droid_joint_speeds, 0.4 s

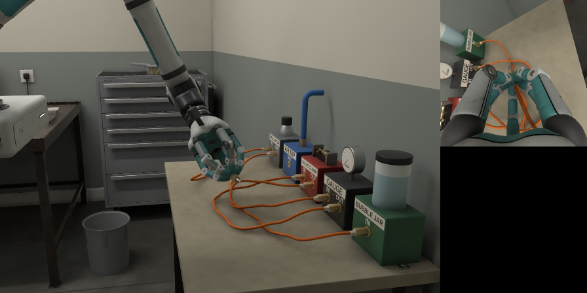R joints -12 38 116 -81 52 -29, 587 -83 102, 31 -72 -61, -20 58 -79, 5, tips 0 -10 140, 10 -5 143, 8 7 142, -8 7 143, -10 -4 143. Torso joints 685. Base. Camera 410 -897 384, 18 95 -26, 98 -19 0

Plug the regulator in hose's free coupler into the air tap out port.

[-0.12, -0.03, 0.13, -0.63, -0.15, 0.14, 0.85, 0.000, 0.000, 0.000, 0.000, 0.000, 0.000, 0.000, 0.000, 0.000, 0.000, 0.000, 0.000, 0.000, 0.000, 0.000, 0.000, 0.000, 0.000, 0.000]
